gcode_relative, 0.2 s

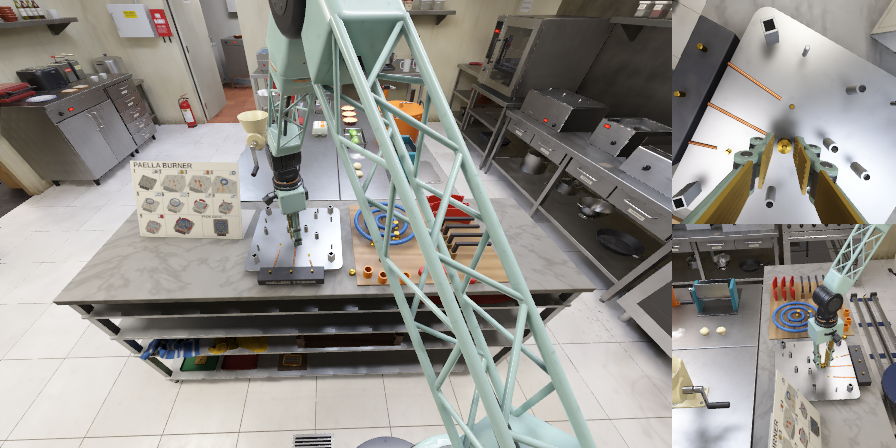R 747 343 51, 0 0 -100, 94 35 0, 32. Camera 64 208 726, 74 -2 -67, -3 -100 0

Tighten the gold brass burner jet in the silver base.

G91 G1 X0.4 Y0.1 Z0.6 A0.0 B0.0 C18.0 S31.7
